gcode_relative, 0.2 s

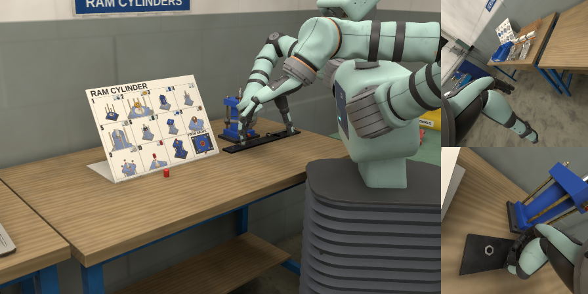R 402 -349 8, 0 0 -100, 11 -99 0, 2, tips 15 28 89, 15 50 91, 5 36 59. L 329 436 308, 0 0 -100, -94 -35 0, 81, tips 13 10 103, 18 -89 104, 3 -90 105. Base. Camera 346 1295 576, 8 -94 -33, -100 -9 1

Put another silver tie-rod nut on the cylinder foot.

T1 G91 G1 X0.1 Y0.0 Z11.4 A0.0 B0.0 C0.0 S0.0
T1 M100 (index) 0.0 -1.2 -0.1
T1 M100 (middle) 0.0 0.0 -1.2
